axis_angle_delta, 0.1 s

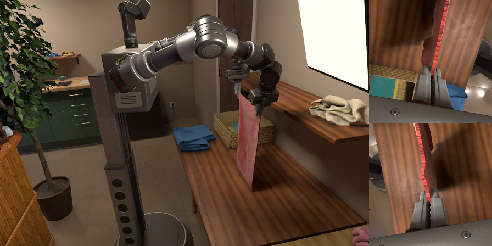R 619 -195 424, -9 40 -91, 98 21 0, 3. L 569 43 449, 3 -14 -99, -98 -21 0, 3. Base. Camera 354 -1197 822, -6 92 -40, 100 4 -6

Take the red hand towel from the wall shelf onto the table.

right position: 0.1 -0.1 -0.6; rotation: -0.34 -0.57 -0.75 0.2; gripper: 0.0
left position: 0.0 0.1 -0.5; rotation: 0.94 -0.33 0.04 0.4; gripper: 0.2
base: 0.0 0.0 0.0
